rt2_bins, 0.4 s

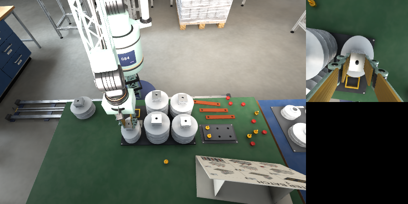R 681 -117 142, 0 0 -100, -33 -94 0, 37. Base. Camera 1078 -78 852, -56 14 -82, 32 94 -6

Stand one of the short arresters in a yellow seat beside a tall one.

0 129 128 118 128 128 128 210 128 128 128
